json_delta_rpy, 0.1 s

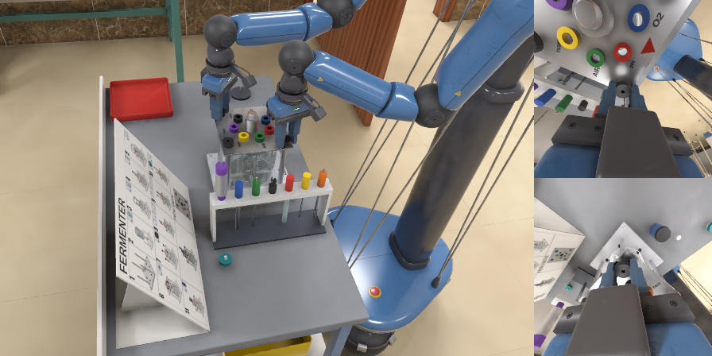R 612 -63 198, 0 -1 -100, -62 -78 1, 26. L 473 73 201, 0 2 -100, -96 -27 0, 26. Base. Camera 778 895 959, -21 -66 -72, -97 24 7

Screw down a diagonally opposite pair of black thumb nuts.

{"right": {"rotation": {"roll": 0.1, "pitch": -0.2, "yaw": -11.9}, "grip": 0.00}, "left": {"position": {"x": 0.0, "y": 0.1, "z": -0.5}, "rotation": {"roll": -0.1, "pitch": 0.2, "yaw": -12.1}, "grip": 0.00}}
